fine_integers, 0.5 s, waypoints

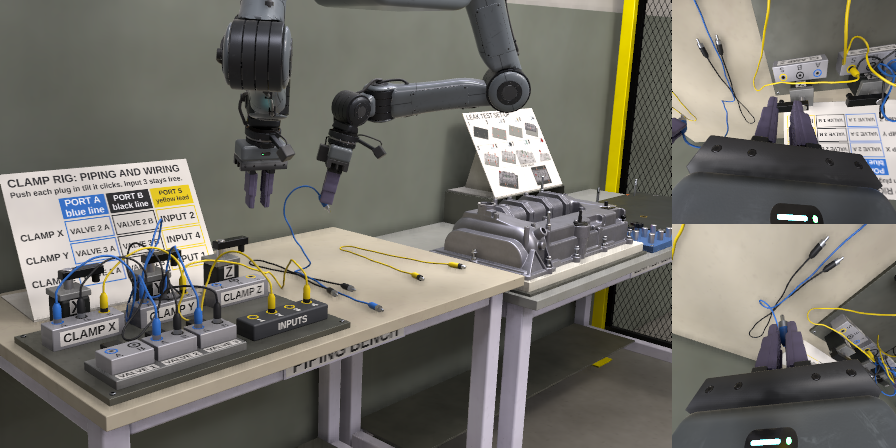R 242 -69 193, 16 18 -97, -77 64 0, 12. L 183 174 225, 21 -7 -97, 31 95 0, 20. Base. Camera -1055 1124 537, 71 -67 -22, -68 -73 2
24243,-6890,19255,-12323,26428,1487,1223,18286,17393,22520,4582,28807,-553,2044,0,0,0

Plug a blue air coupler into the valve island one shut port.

24319,-6888,19288,-12323,26420,1501,44,18404,17396,22539,4586,28800,-525,2044,-1173,-14369,2276
